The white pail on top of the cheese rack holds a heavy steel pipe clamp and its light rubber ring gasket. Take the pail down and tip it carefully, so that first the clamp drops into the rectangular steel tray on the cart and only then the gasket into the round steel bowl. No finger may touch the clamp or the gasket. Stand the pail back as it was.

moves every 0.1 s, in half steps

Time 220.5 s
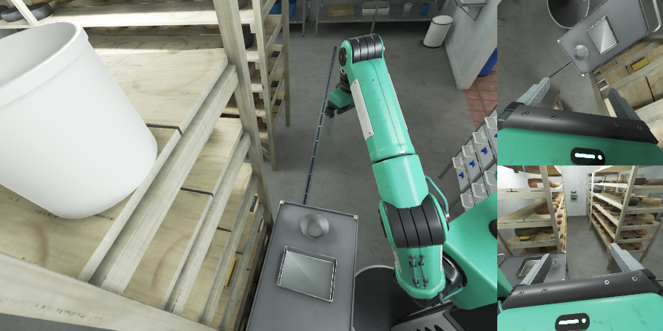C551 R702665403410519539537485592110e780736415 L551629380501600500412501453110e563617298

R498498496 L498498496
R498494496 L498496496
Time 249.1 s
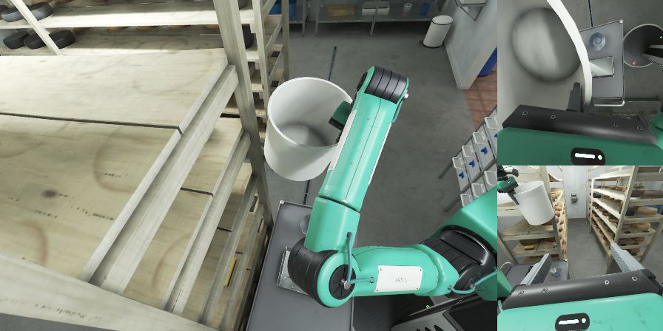C551 R701628403410519539537485592110e780699415 L543629360477596519574529439003e518616276

L487420468527510529500e512496464
L486418469527510529500e509498467
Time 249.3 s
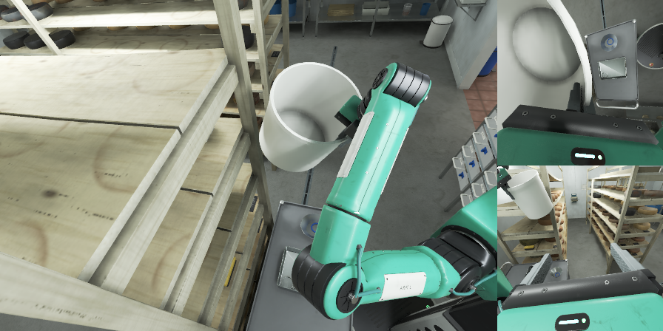C551 R701628403410519539537485592110e780699415 L542620357468590528567543440003e519616271

L485420472525508526500e504504476
L484424475524506524500e496510491
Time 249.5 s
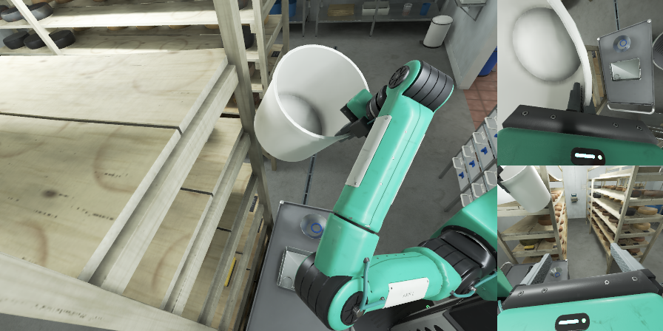C551 R701628403410519539537485592110e780699415 L540612354461584538561554442003e520616268

L485438478520504519500
L487450482514502516500
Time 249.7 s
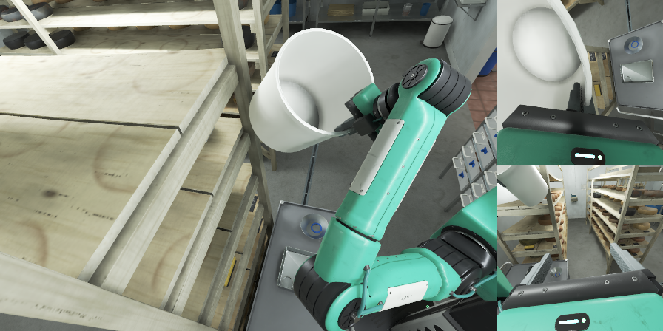C551 R701628403410519539537485592110e780699415 L538605352456578544556563445003e519617268

L492472488509502509500
L499488494
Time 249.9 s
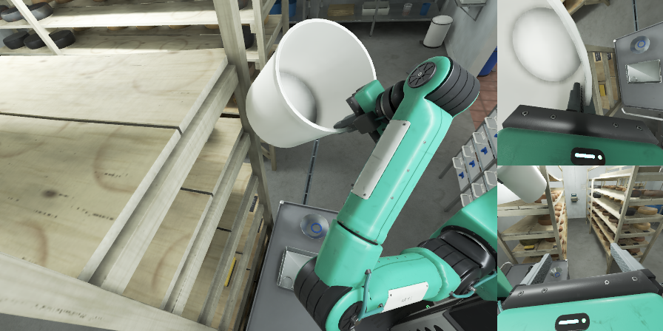C551 R701628403410519539537485592110e780699415 L537602351453575546553566447003e519617267

hold
hold
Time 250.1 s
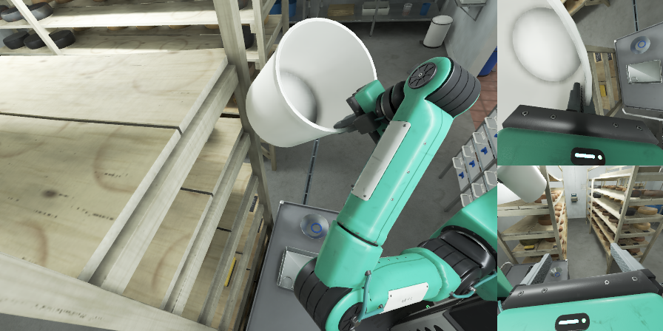C551 R701628403410519539537485592110e780699415 L537602351454575547553566446003e519617267

L493476494508500507500
L483452488513500514500
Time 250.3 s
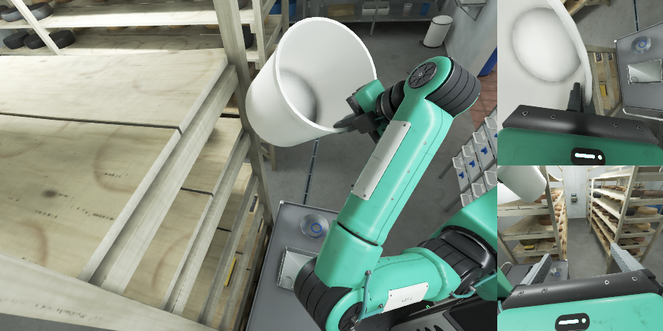C551 R701628403410519539537485592110e780699415 L536600351453574547552567447003e519617267

L475428479517498518500
L464416470521496521500e498502501
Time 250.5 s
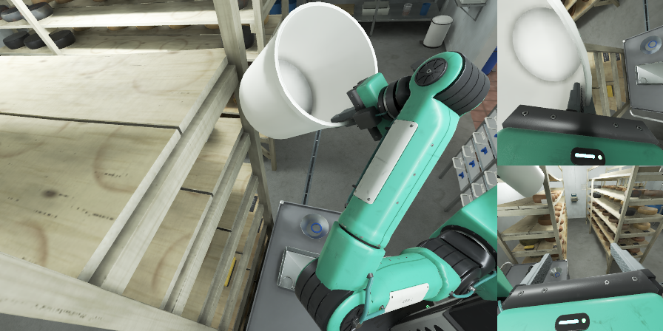C551 R701628403410519539537485592110e780699415 L533594349448569551548573451003e520617266

L453406467521494521500
L443404467518492520500
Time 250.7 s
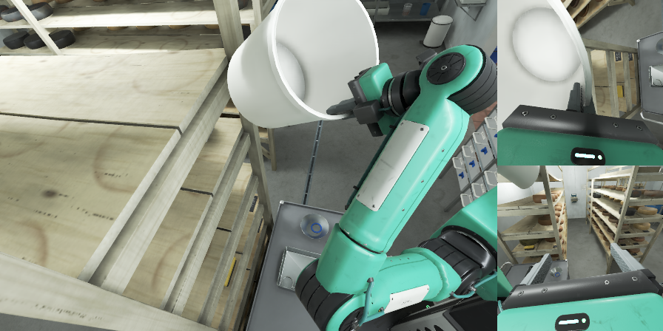C551 R701628403410519539537485592110e780699415 L528584346442561555543580458003e520617266

L437404465515488517500
L434408463511484515500
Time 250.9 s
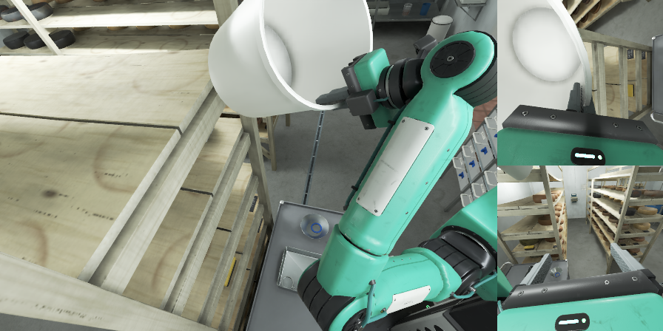C551 R701628403410519539537485592110e780699415 L521574343436554555540584463003e521615266

L430414460508480512500e521474497
L427420457504478509500e523472498
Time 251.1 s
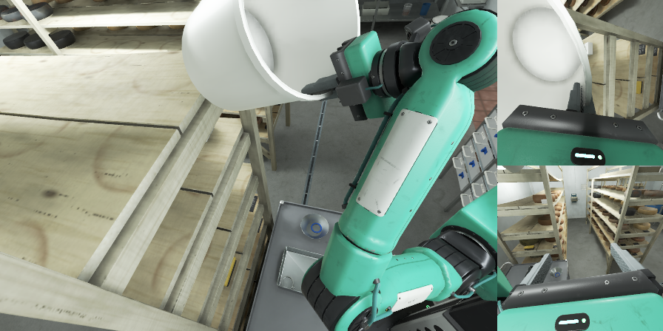C551 R701628403410519539537485592110e780699415 L513565339431551551540586468003e523612266

L424428452503476505500e524470504
L421434449498474501500
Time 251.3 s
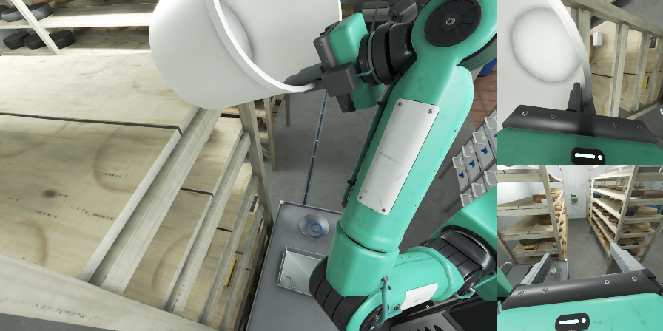C551 R701628403410519539537485592110e780699415 L505557334426550545542586472003e526609267

L416442444496472497500
L415450441495470494500
